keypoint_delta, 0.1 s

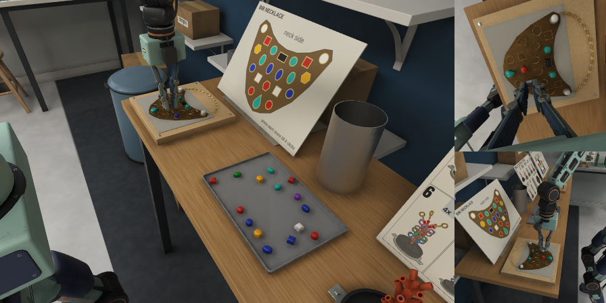R -153 422 735, 0 100 1, 86 -1 50, 12. Base. Camera 489, 1 63 77, 100 -2 0

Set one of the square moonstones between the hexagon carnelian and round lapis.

R500506500510500506490500494 B500500500
